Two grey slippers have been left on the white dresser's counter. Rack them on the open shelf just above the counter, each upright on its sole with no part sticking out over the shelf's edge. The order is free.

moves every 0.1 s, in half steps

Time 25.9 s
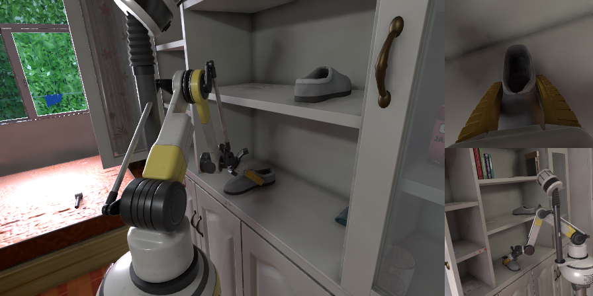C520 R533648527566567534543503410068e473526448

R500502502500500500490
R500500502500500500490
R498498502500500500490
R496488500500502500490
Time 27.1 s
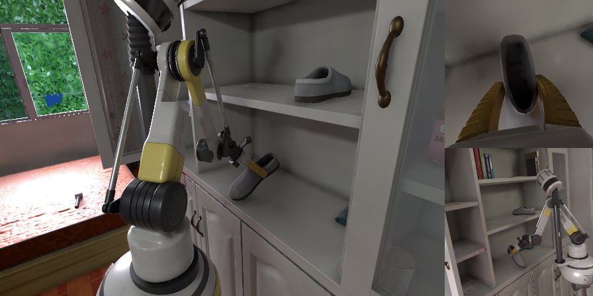C520 R533627505563569536546504411065e470505423

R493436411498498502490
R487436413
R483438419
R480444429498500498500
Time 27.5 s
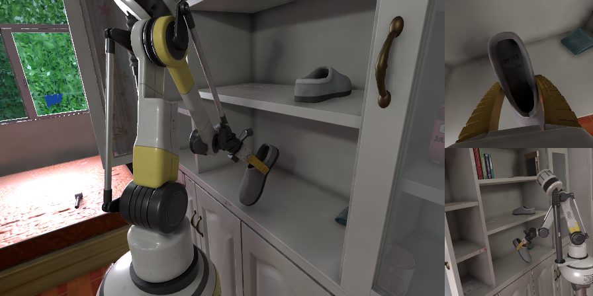C520 R531614488561570536547504412064e463495400

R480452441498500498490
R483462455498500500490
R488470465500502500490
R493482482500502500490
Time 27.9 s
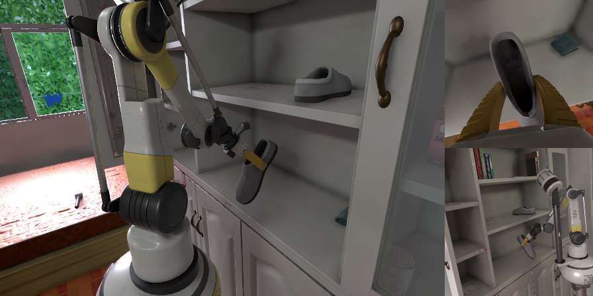C520 R528606477561571535546503412057e455492383

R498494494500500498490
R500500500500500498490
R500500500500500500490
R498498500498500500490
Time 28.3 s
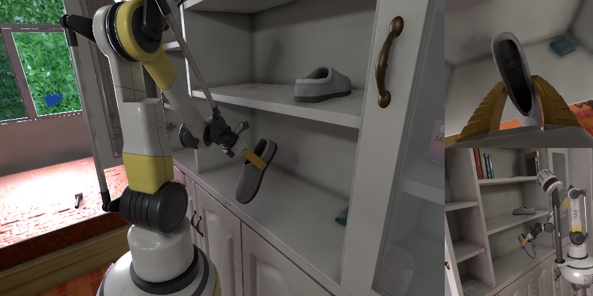C520 R527605477562570535546503411051e455492381

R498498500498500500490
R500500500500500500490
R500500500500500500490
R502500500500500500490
